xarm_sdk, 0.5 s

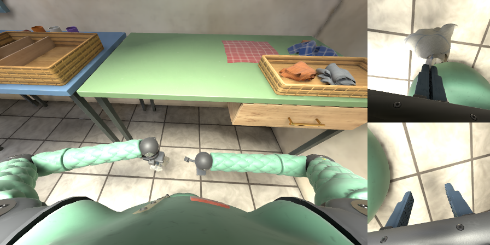R 384 -98 322, 17 0 -98, 98 -5 17, 56. L 393 163 380, 0 0 -100, -14 -99 0, 2. Base. Head 0 52. Camera 131 1 1117, 61 0 -79, 0 -100 0
right.set_servo_cartesian([383.8, -97.9, 322.2, 170.0, -0.2, 87.4])
right.set_gripper_position(436)
left.set_servo_cartesian([393.5, 163.1, 380.2, 179.8, 0.1, -8.3])
left.set_gripper_position(17)
base.move(0.0, 0.0, 0.0)
head.move(0.0, 52.1)

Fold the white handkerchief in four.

right.set_servo_cartesian([384.0, -98.0, 349.0, 170.0, -0.2, 87.4])
left.set_servo_cartesian([393.8, 163.6, 406.9, 179.8, 0.0, -8.3])
left.set_gripper_position(0)
base.move(-0.2, 0.2, 0.0)
head.move(0.2, 52.0)
